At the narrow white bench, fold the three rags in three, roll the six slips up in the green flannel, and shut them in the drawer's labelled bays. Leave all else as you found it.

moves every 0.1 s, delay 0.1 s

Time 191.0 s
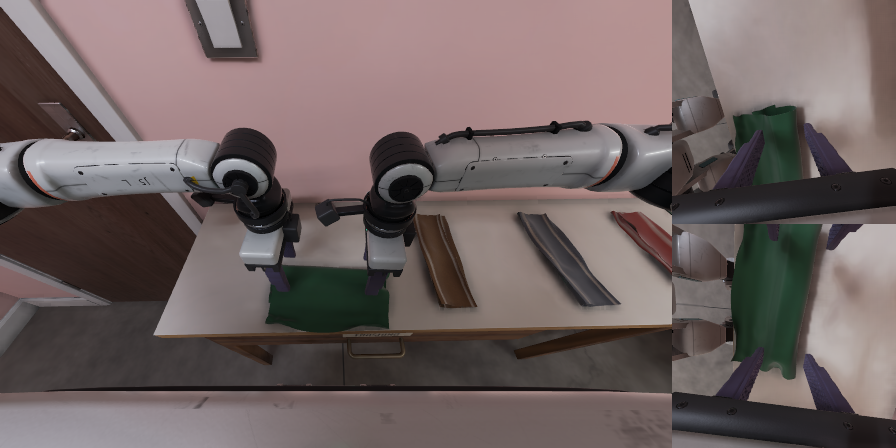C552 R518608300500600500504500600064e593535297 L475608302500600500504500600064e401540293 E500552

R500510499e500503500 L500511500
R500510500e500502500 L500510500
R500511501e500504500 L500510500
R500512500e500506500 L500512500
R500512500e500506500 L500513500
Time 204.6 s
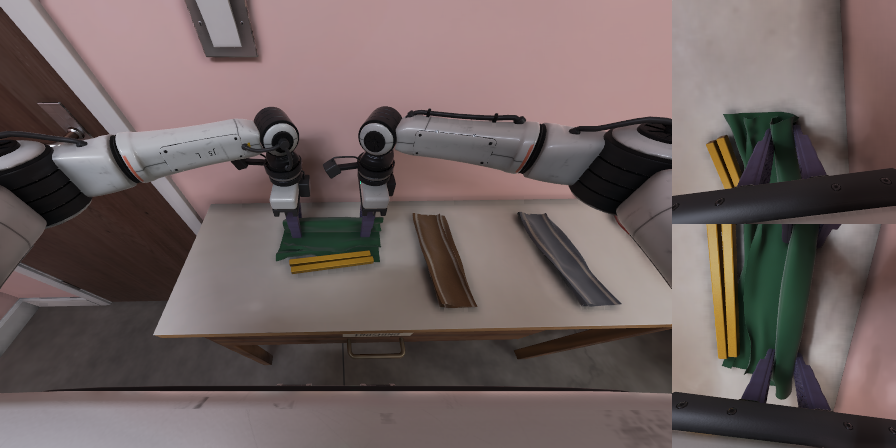C552 R519617337500600500499500600030e584540300 L476617336500600500499500600029e412543298 E500552

hold
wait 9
R500500500500500500510 L500500500500500500510
R500500500500500500507 L500500500500500500507
hold
hold
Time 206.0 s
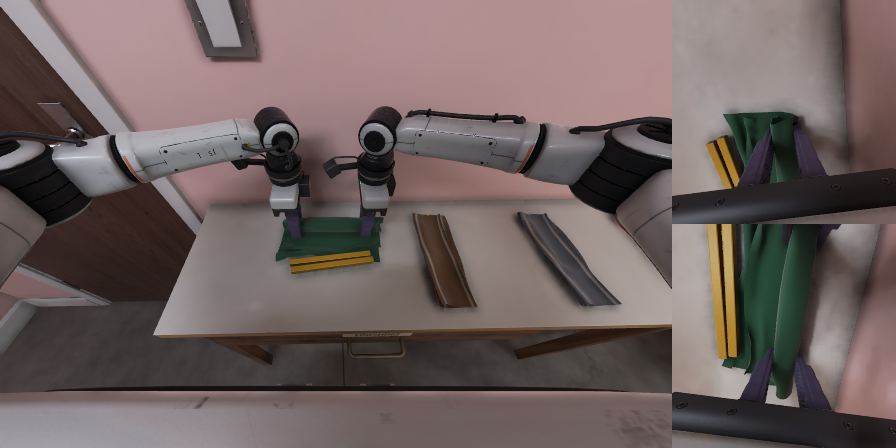C552 R519617337500600500499500600040e584540300 L476617336500600500499500600029e412543298 E500552

hold
R500500500500500500497
R500500500500500500490
hold
R500501500500500499507
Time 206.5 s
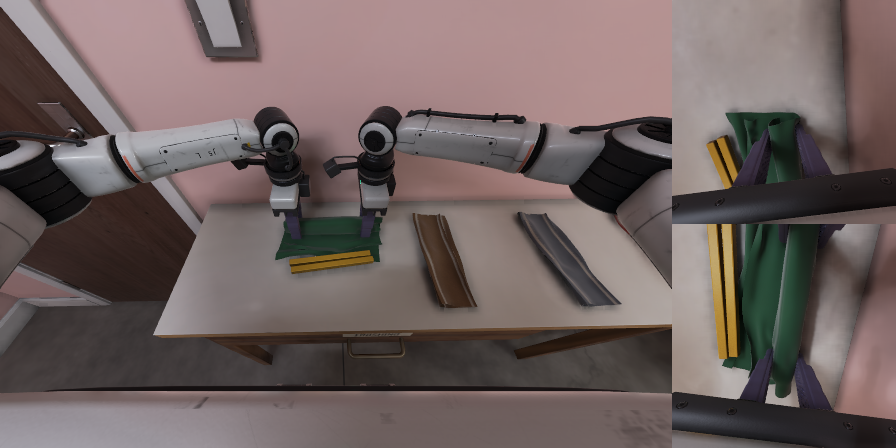C552 R519616337499600500499500600029e584540300 L476616336500600500499500600036e412543298 E500552

hold
R500501500
hold
hold
hold
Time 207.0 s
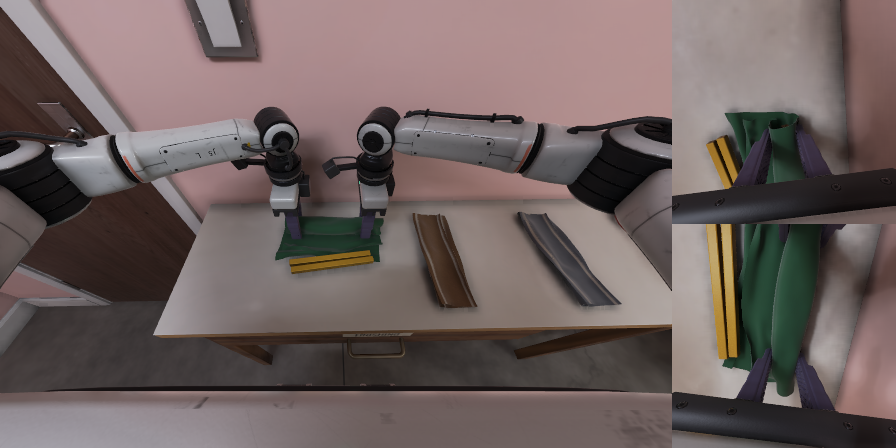C552 R519617337500600500499500600036e583540300 L476617336500600500499500600036e412543298 E500552

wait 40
R500492500500500500512 L500492500500500500512
R500484500 L500485500
R500481500 L500482500
R500482500e501489500 L500482500
R500482500e501488500 L500481500
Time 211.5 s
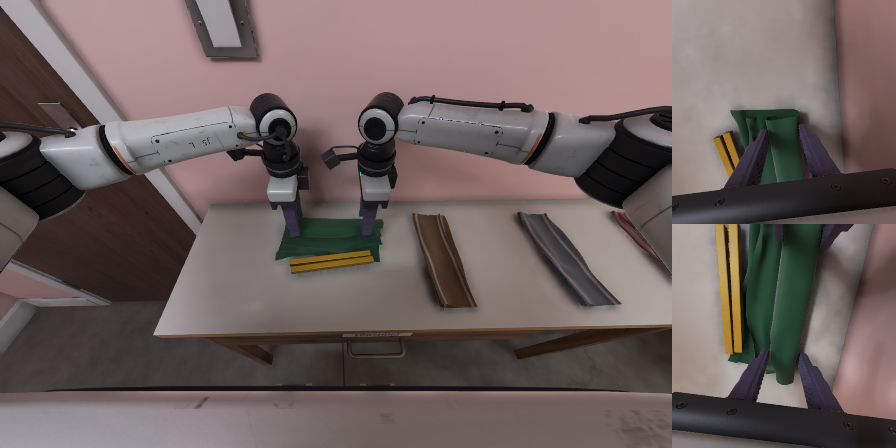C552 R518609337500600500499500600048e584536300 L476609336500600500499500600048e411540298 E500552

R500483499e502491500 L500483499
R500487494e503493499 L500487494e499496500
R500491489 L500490489e494492498
R501493486 L500493486
R501492486 L500493486
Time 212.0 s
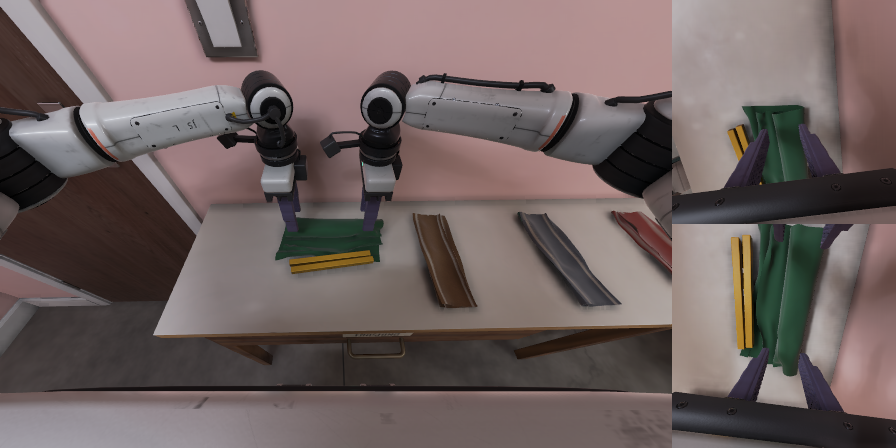C552 R519603333500600500499500600048e585532300 L476602333500600500499500600048e410536298 E500552

R500492486 L501492486
R500493487 L500493487
R500496492 L500496492
hold
L500500500
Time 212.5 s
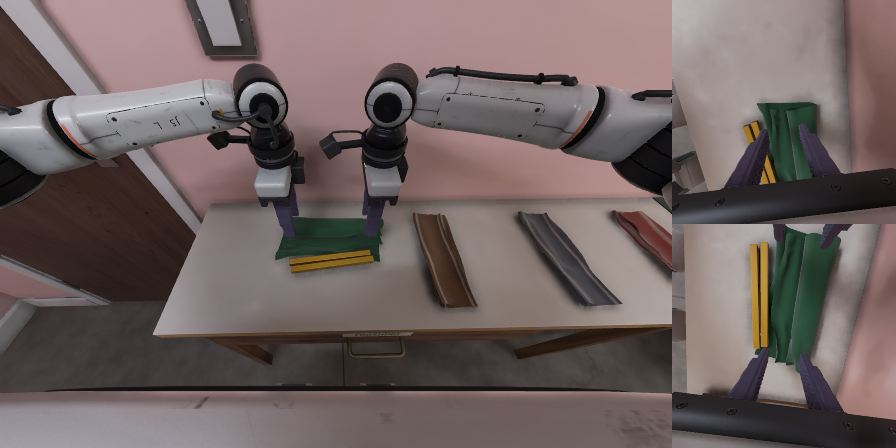C552 R519599328500600500499500600048e588531299 L476599327500600500498500600048e407534297 E500552

hold
R498500499500499500497 L498500499500500500497
R490502491500498500497e494497502 L489499495500500500497
R480504483500496500500 L479498491
R475504480500495500500 L474497489
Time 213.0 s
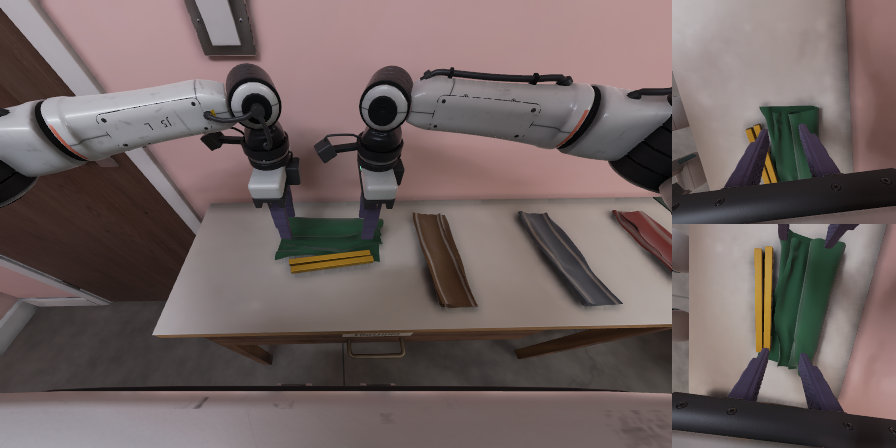C552 R516600325500600500496500600048e587530299 L473599325500600500498500600045e405534296 E500552

R475505480500495500496 L473497488500500500497
R477510482500496501500 L473498488
R477516484499497501500 L472498488
R477520485499497500500 L472499488
R479519486500497500500 L474499489
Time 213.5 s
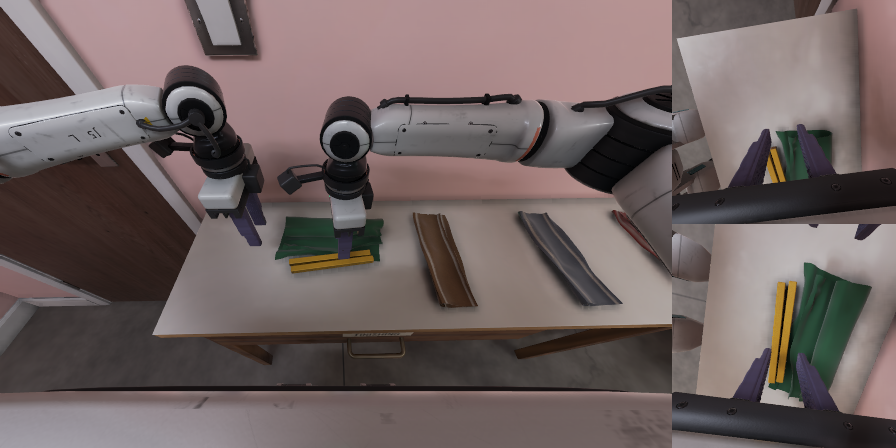C552 R503605315500600500489500599041e578533302 L457597319500600501498499600042e391534287 E500552

R487511491 L484500493
L495500498499500500497
hold
hold
R500500500
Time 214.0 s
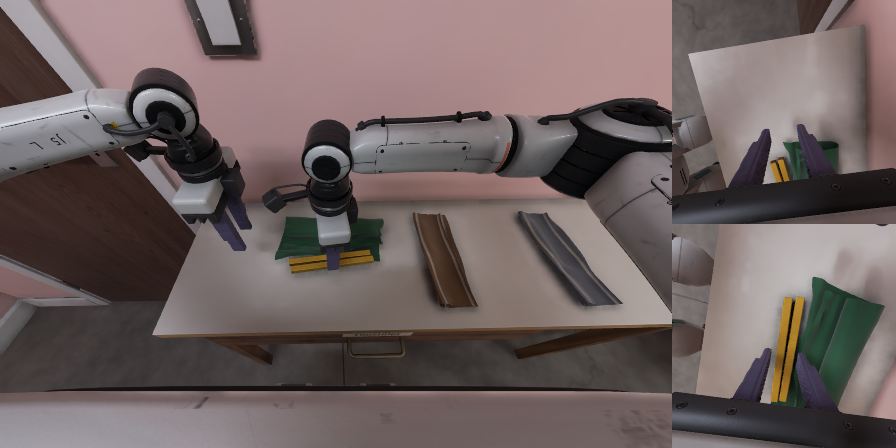C552 R498609312500600500486500599041e572536303 L452597317500600500499500600042e385534281 E500552

hold
hold
hold
hold
R500506501
R499512502
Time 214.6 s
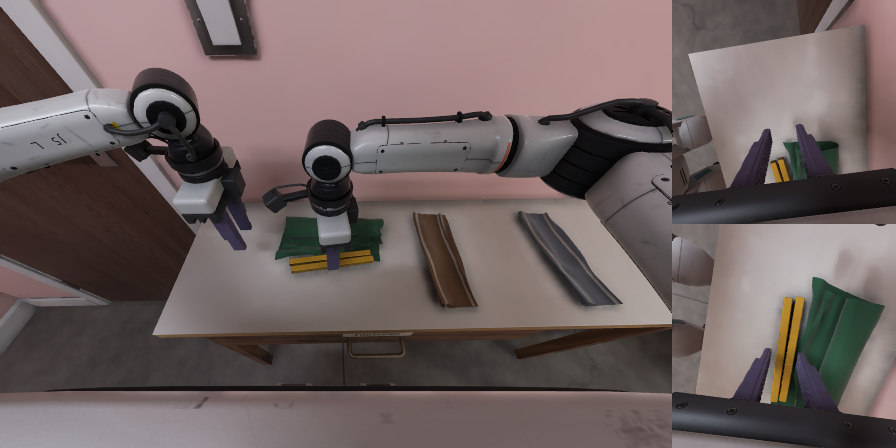C552 R498610312500600500486500599041e572536303 L452597317500600500498500600039e386534281 E500552

R499515501
R500514501
R500509501
R500503500
hold
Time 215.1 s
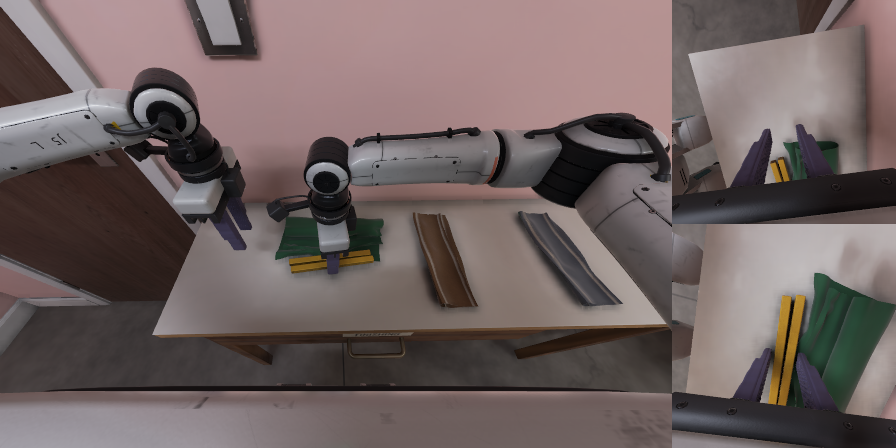C552 R498616313500600500486500599041e572539303 L452597317500600500498500600039e385534281 E500552

hold
R500500500500501500494
hold
R500500500500500500500
hold
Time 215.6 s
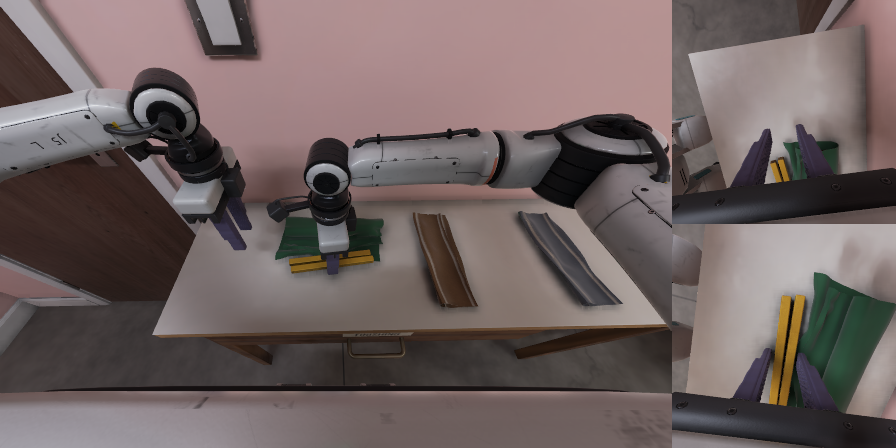C552 R498616313500600500487500599035e572539303 L452597317500600500498500600039e386534281 E500552

R500500500500500500494
hold
R500500500500500500494
hold
hold
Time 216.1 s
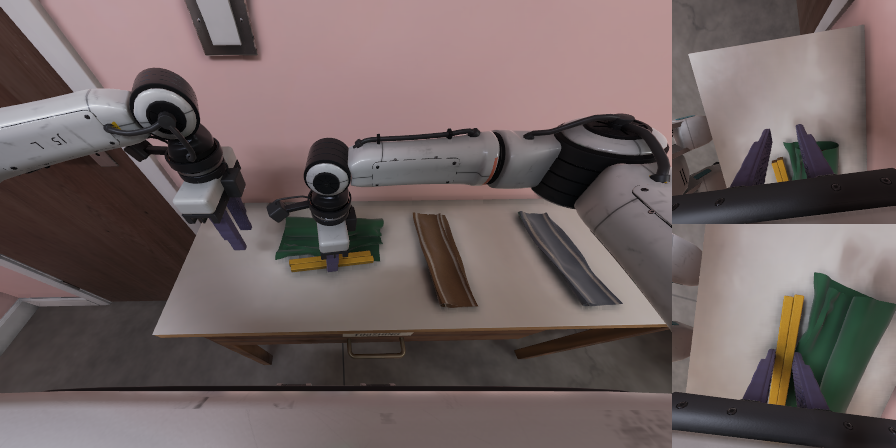C552 R498616313500600500487500599027e572539303 L452597317500600500498500600039e386534281 E500552

hold
R500500500500500500494
hold
hold
hold
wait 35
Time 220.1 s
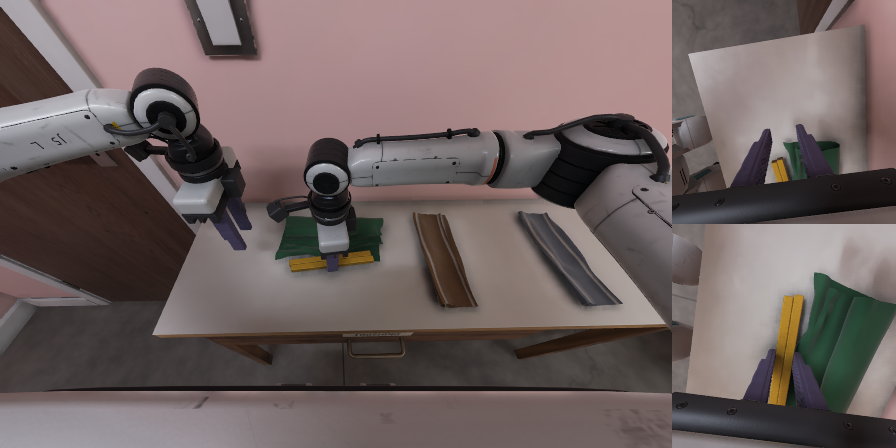C552 R498616313500600500487500599027e572539303 L452597317500600500498500600039e386534281 E500552

hold
hold
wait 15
R501486498e503490500
R504475497500501500500e505482500 L501500500
R515479497500502500500 L507501500
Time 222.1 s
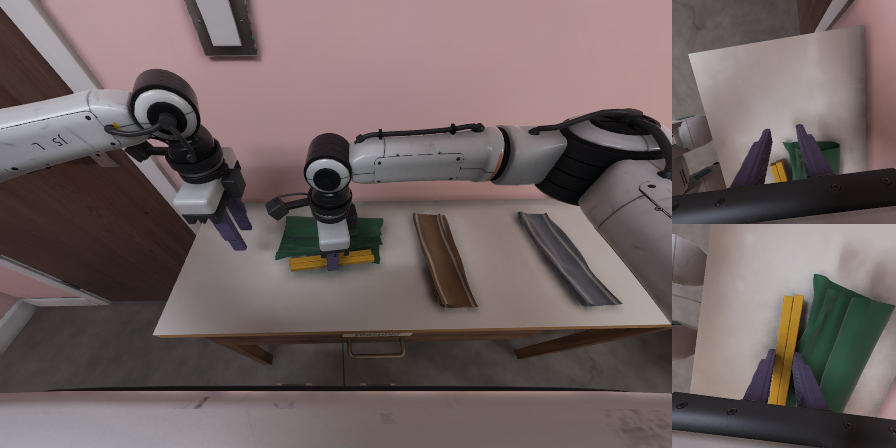C552 R499611312500600500488500599027e573536303 L452598317500600500498500600039e386534282 E500552

R527490497500502500500 L513503500
R532493498500502500500 L515503501
R532494498499502500500 L515503500
R531494498499502499500 L515503500
R532495498500502499500 L516504500
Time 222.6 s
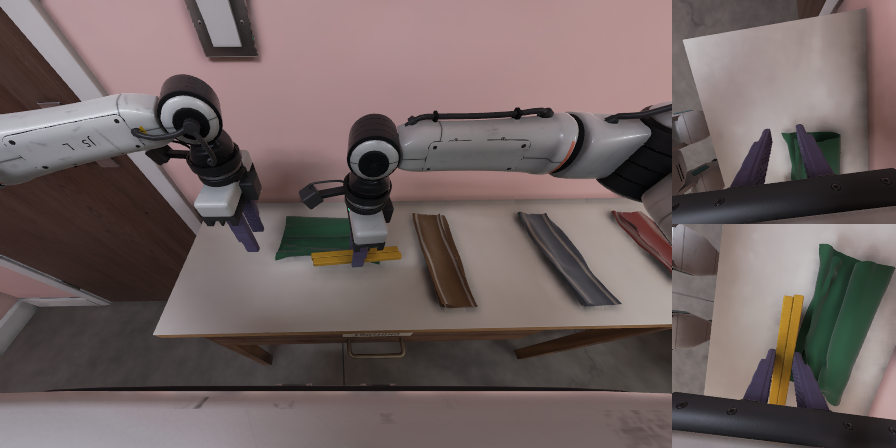C552 R515606311500600500492500600027e589534298 L460599317500600500498500600039e391535286 E500552

R531497499500502500500 L520504501
R530499499 L524504501
R530500499499501499500 L526505501
R530500499500501499500e524497485 L526505501
R530500500500502500500e525497483 L525505501
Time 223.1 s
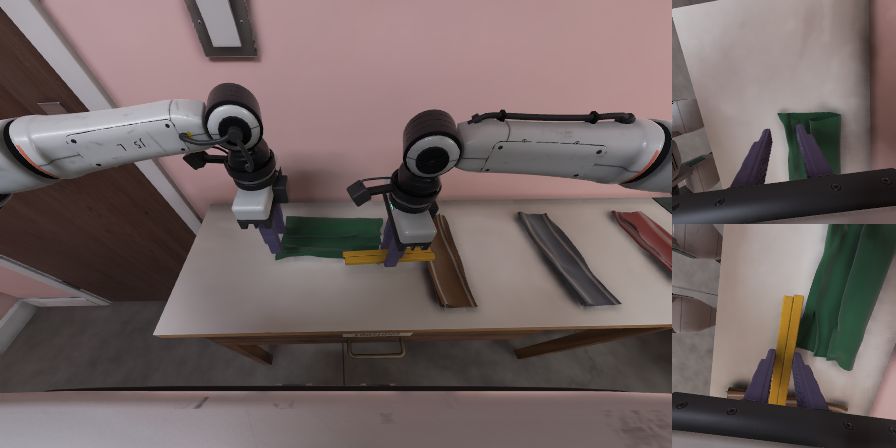C552 R532606310500600500494500600027e604533290 L473602317500600499498501600039e401536293 E500552

R530500500e523498482 L525505501
R530500499 L526505501
R530500499500501499500 L526505501
R530499499 L526504501
R530500499500501500500 L526505501
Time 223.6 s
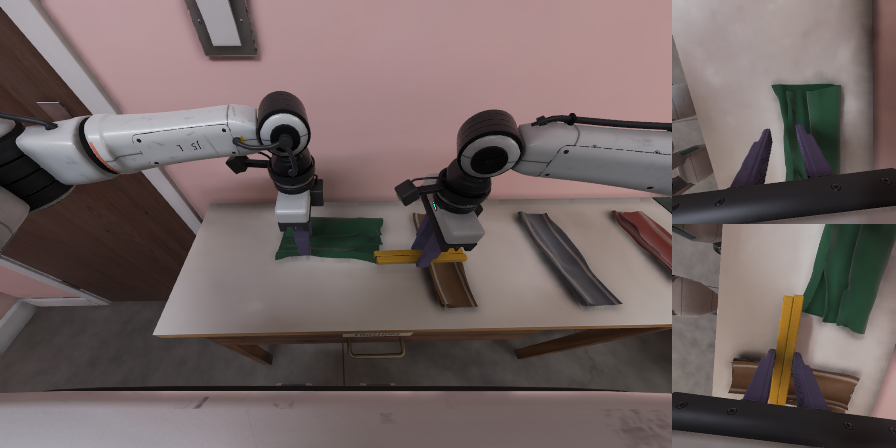C552 R548605310500600500496500600027e617533279 L487604318500600499498501600039e414538299 E500552

R530500500500502500500 L526506501
R528500500 L524505501
R517500500 L515503501
R506500500
R500500500
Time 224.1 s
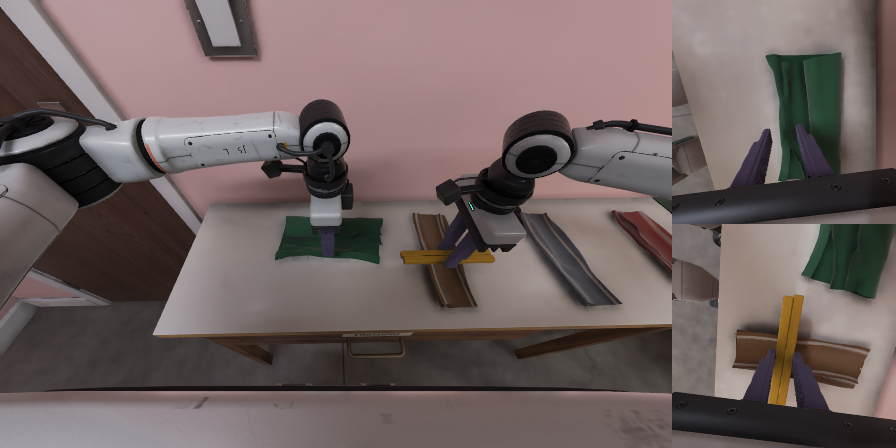C552 R560605310500600500498500600027e624533271 L496606318500600500498500600039e423539302 E500552

hold
hold
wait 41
L500501499
L500506494498500500500
L500512488495500500500
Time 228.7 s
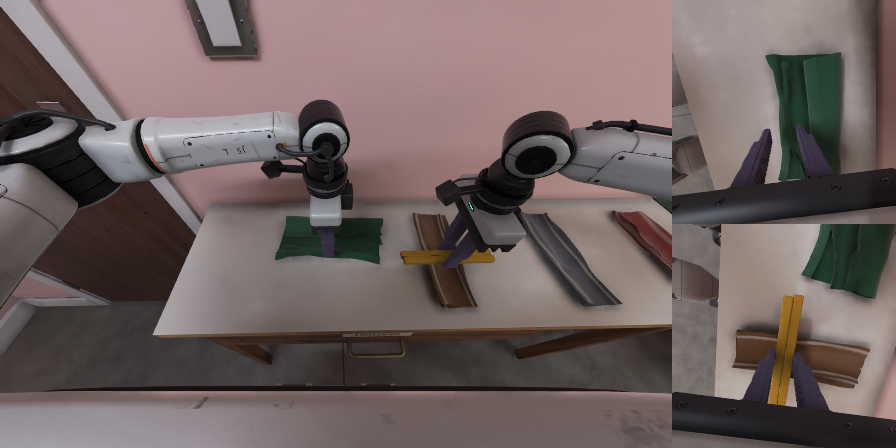C552 R559605309500600500498500600027e624533271 L496607318500600499499501600039e423540302 E500552

L500515486494500500500
L500516487495500500500
L500514491497500500500
L500512495
L500509499
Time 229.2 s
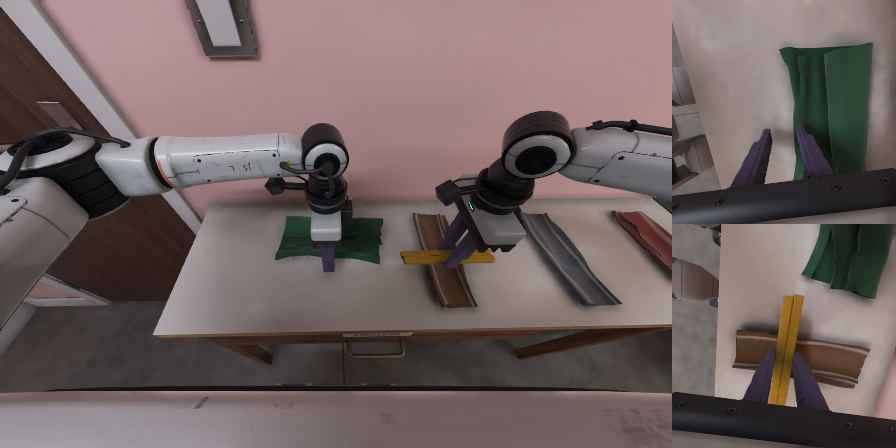C552 R559605309500600500498500600027e624533271 L496614312500600491498509600039e423544301 E500552

L500507500
hold
hold
hold
hold
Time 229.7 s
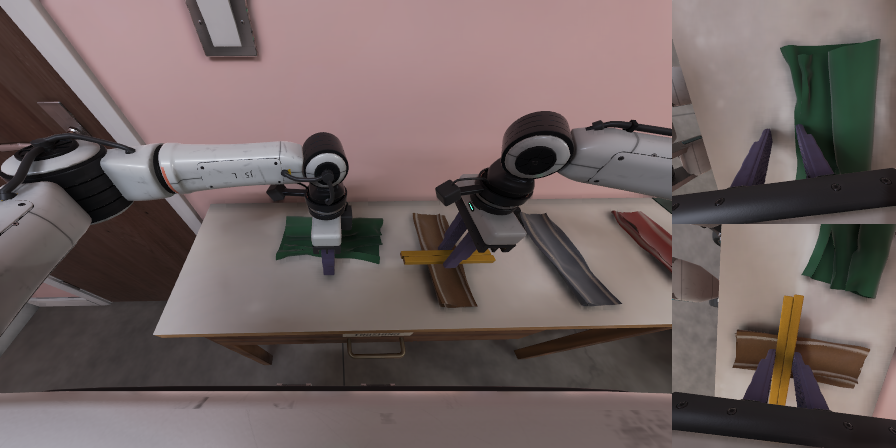C552 R559605310500600500498500600027e624533271 L497616312500600492498508600039e423545301 E500552

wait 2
L500504495
L500504490
L500503486
L500503485
L499503485e500498500
